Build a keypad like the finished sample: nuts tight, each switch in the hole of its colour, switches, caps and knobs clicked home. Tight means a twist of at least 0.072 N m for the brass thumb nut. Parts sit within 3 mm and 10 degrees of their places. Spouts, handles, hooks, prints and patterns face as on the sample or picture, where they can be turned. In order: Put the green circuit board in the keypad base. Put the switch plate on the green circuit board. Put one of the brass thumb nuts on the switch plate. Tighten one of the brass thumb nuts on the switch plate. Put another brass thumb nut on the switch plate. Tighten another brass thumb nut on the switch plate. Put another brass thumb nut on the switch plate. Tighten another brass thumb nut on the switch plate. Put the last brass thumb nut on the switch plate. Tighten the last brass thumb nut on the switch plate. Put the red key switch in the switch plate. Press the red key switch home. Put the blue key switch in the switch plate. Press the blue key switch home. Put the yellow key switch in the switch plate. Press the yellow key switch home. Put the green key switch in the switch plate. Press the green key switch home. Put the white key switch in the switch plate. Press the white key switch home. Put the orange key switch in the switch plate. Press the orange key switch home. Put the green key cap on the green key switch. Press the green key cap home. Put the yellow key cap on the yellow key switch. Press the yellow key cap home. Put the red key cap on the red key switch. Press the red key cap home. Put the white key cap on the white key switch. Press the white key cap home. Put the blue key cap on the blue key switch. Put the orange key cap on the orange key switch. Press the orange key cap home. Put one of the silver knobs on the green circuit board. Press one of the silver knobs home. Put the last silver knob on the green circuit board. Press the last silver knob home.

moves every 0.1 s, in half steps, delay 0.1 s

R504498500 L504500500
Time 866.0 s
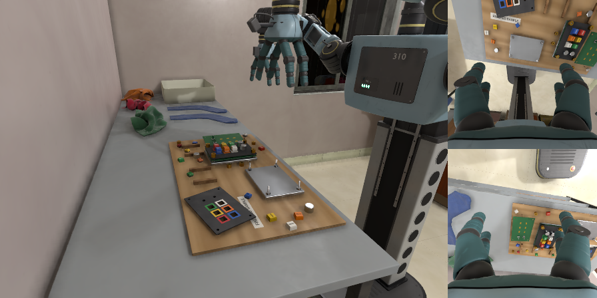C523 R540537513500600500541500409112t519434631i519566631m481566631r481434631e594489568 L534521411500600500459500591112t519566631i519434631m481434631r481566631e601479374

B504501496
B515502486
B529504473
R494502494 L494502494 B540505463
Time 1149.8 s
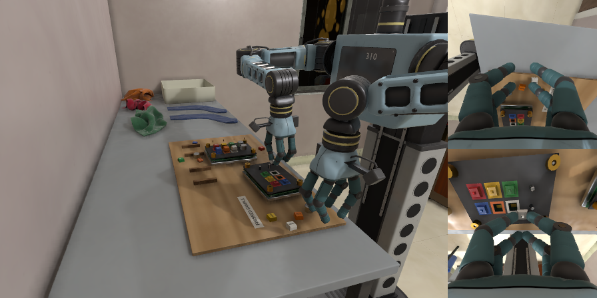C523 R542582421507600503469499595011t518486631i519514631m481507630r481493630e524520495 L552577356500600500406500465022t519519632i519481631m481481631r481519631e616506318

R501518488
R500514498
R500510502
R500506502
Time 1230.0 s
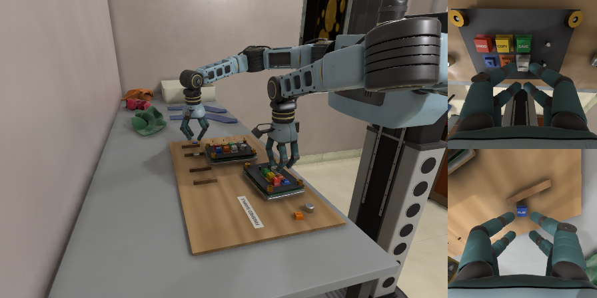C523 R472589495501600506401500515022t519481631i519519631m481519631r481481631e533519534 L542584420506600502466500594022t519520631i519482631m481487631r481513631e566506350

Lr500504500
Lt500498500m500498500
Lr500502500
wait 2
L502494500
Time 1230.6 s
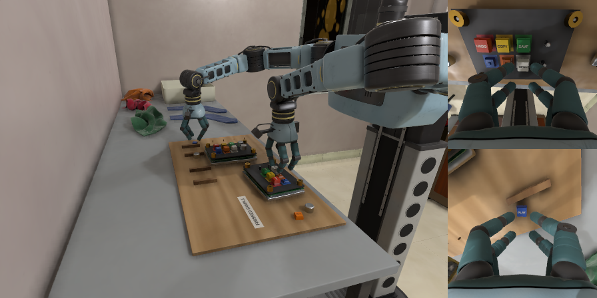C523 R472589495501600506401500515022t519481631i519519631m481519631r481481631e533519535 L542584420506600502466500594024t519520631i519480631m481481631r481519631e566506350

L504486498
L505482490
L509482481
L512488473
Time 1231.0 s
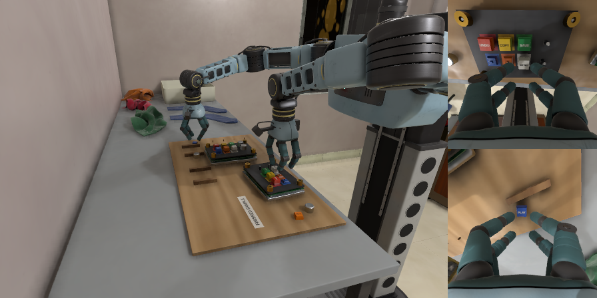C523 R472589495501600506401500515022t519481631i519519631m481519631r481481631e533519535 L543581418506600502466500594024t519520631i519480631m481481631r481520631e567505349

L512498471
L511508479
L505516488
L504518496
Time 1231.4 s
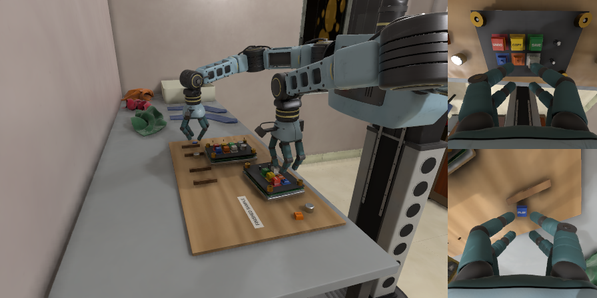C523 R472589495501600506401500515022t519481631i519519631m481519631r481481631e533519534 L544582415506600503466500594024t519520631i519480631m481481631r481520631e569505346

L504522498
L504522498
L504524496
hold
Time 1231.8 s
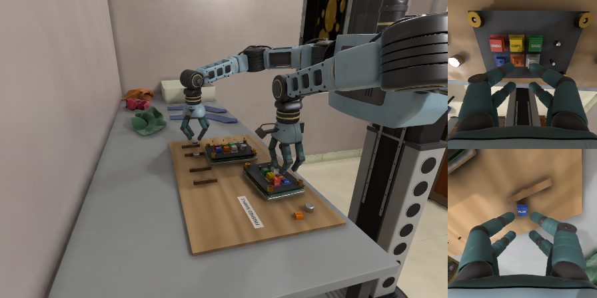C523 R472589495501600506401500515022t519481631i519519631m481519631r481481631e533519534 L544583415504600503466498594022t519518629i519480631m481481631r481520631e569505346

hold
Lt500503503
hold
Lt500504504
hold
R500502498502500500500 L504514494t500505504
R500508498502502500500 L504500494
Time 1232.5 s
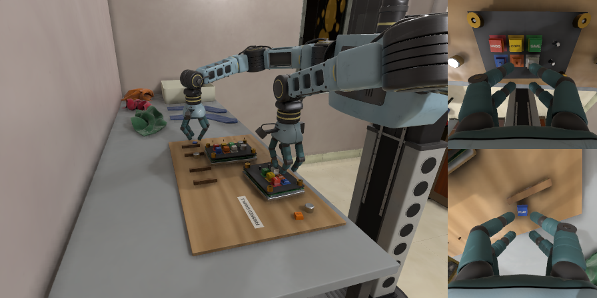C523 R472589495501600506401500515022t519481631i519519631m481519631r481481631e533520534 L544582415503600504467497594022t518518630i519480631m481481631r481520631e570505345

R502512498 L505486490498494494500t500505503
R502514498 L507476481498486494500
R504512500 L509468459498470496500
R504508500 L515466431498454500500t500498499
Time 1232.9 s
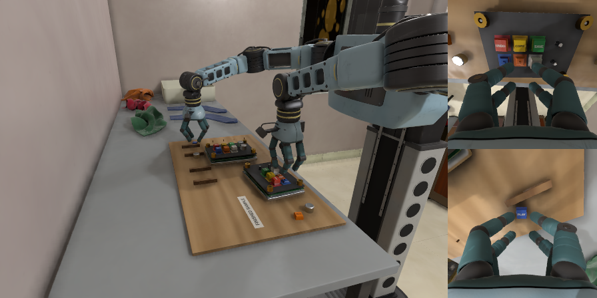C523 R472591495501600507401500515022t519481631i519519631m481519631r481481631e533520534 L544580413505600503462499593026t518523633i519480631m481481631r481520631e572504343

R506504500 L521472398498438502500t500497498
R504502498 L523480376498428502500e598486421
L524488362498420500500e614494419
L524492358496416500500e621504427
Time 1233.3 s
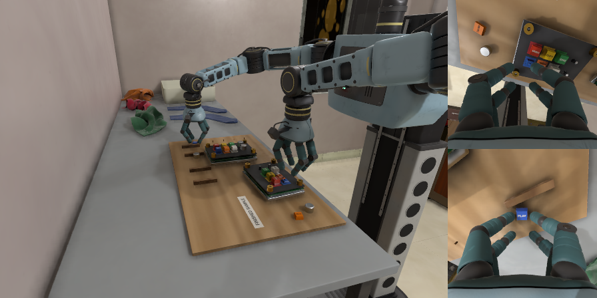C523 R472592495501600507401500516022t519481631i519519631m481519631r481481631e533521534 L547576397503600504433499574023t518520632i519480631m481481631r481520631e587502330

L524496358496416500500
L524498358494416500500
L524500358494416500500
L524502358494416500500
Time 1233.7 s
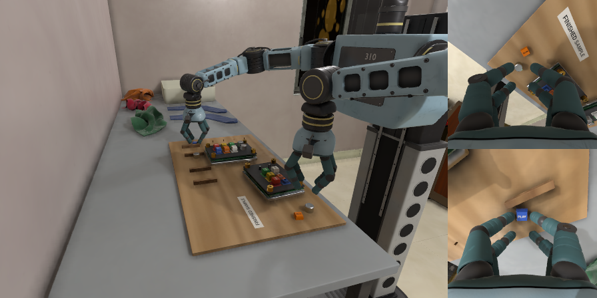C523 R472592495501600507401500516022t519481631i519519631m481519631r481481631e533521534 L550575373501600504406499535023t518520631i519480631m481481631r481520631e608505320

L524502364494420498500
L521502376494428498500
L518502396496440498500
L514504421496452498500
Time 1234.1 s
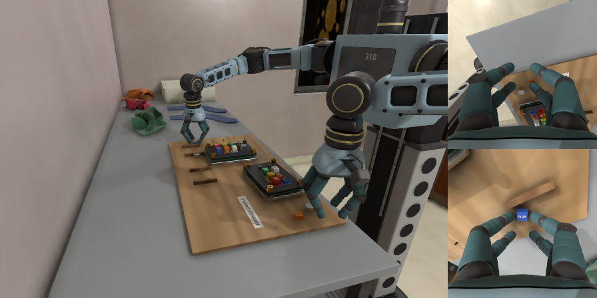C523 R472592495501600507401500516022t519481631i519519631m481519631r481481631e533521534 L553575352500600502400500491023t518520631i519480631m481481631r481520631e623511317

L510506447496468500500
L506506471
L503506488
hold
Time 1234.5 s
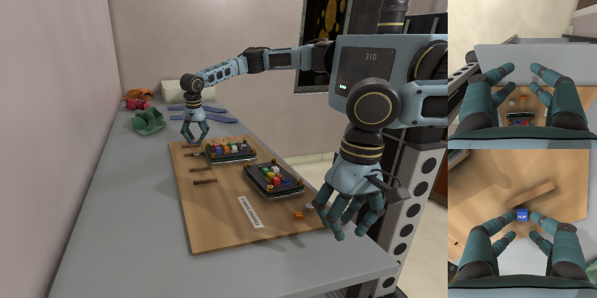C523 R472592495501600507401500516022t519481631i519519631m481519631r481481631e533521534 L554576343500600501404500474023t518520631i519480631m481481631r481520631e626512317

hold
hold
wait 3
L500498504
hold
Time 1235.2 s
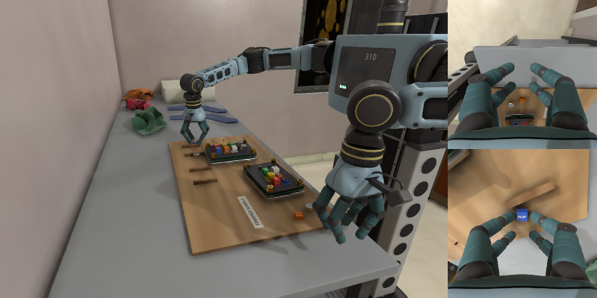C523 R472592495501600507401500516022t519481631i519519631m481519631r481481631e533521534 L554577343500600500404500474023t518520631i519480631m481481631r481520631e626512317

hold
L502500502
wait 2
Rt500504500i500495500m500495500r500505500
hold
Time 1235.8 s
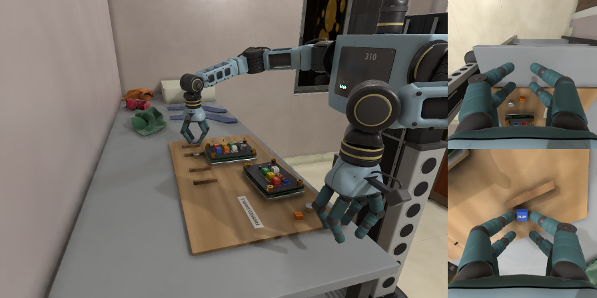C523 R472592495501600507401500516021t519482631i519519631m481518631r481481631e533521534 L554577343500600500404500474023t518520631i519480631m481481631r481520631e626512317

Rt500504500m500495500r500505500
Rt500504500i500495500m500495500r500505500
Rt500504500i500495500m500495500r500505500
Rt500499500i500501500m500495500r500505500
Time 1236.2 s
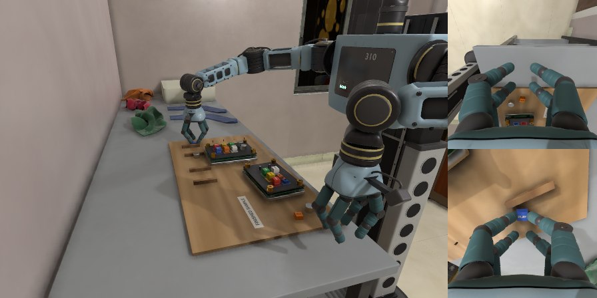C523 R472592495501600507401500516012t519486631i519514631m481512631r481488631e533521534 L554577343500600500404500474023t518520631i519480631m481481631r481520631e626512317

Ri500501500m500495500r500505500
Rm500495500r500505500
Rm500495500r500505500
Rt500503499i500494498m500496498r500504498
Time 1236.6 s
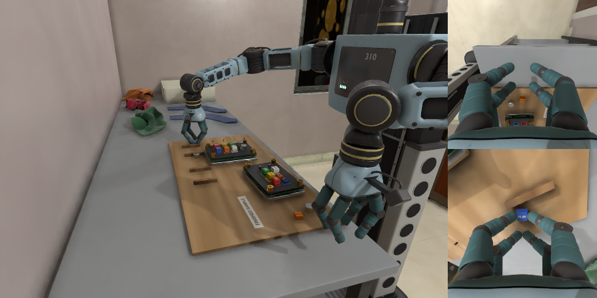C523 R472592495501600507401500516015t519484631i519515631m481507632r481493632e533521534 L554577343500600500404500474023t518520631i519480631m481481631r481520631e626512317

Rt500505498i500492497m500495497r500505497
Rt500505499
Ri500494498
hold
hold
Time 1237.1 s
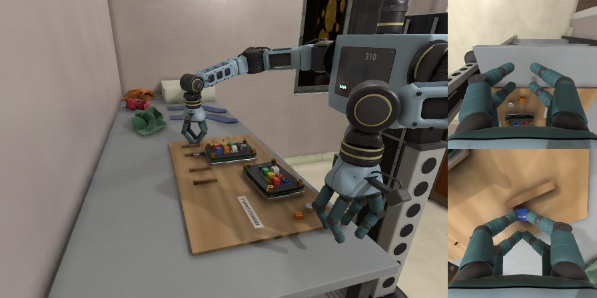C523 R472592495501600507401500516011t519486631i519514631m481506630r481494630e533521534 L554577343500600500404500474023t518520631i519480631m481481631r481520631e626512317

R502480500500504500500
R506458498500508500500
R519430483500516502500
R537418463500524502500
